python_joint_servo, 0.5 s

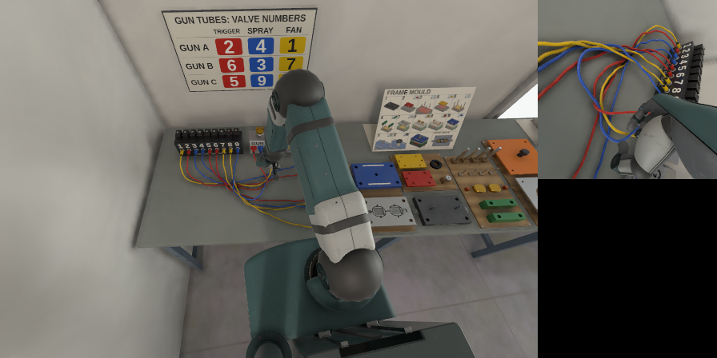R joints -7 58 107 -11 -63, 572 44 87, 17 -52 -84, 49 78 -38, 12, tips 18 28 107, 17 66 108, 6 43 74. Torso joints 832. Base. Head -10 59. Camera 7 162 948, 51 -9 -86, -17 -98 0
arm.servo_j([-0.130, 1.014, 1.860, -0.185, -1.102])
arm.gripper.move(0.012)
arm.move_thumb(0.018, 0.028, 0.107)
arm.move_index(0.017, 0.066, 0.108)
arm.move_middle(0.006, 0.043, 0.074)
torso.move(0.832)
base.move(0.000, 0.000, 0.000)
head.move(-0.174, 1.030)

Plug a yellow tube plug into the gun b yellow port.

arm.servo_j([0.071, 0.969, 2.195, -0.568, -0.910])
arm.move_thumb(0.017, 0.028, 0.107)
arm.move_middle(0.006, 0.043, 0.073)
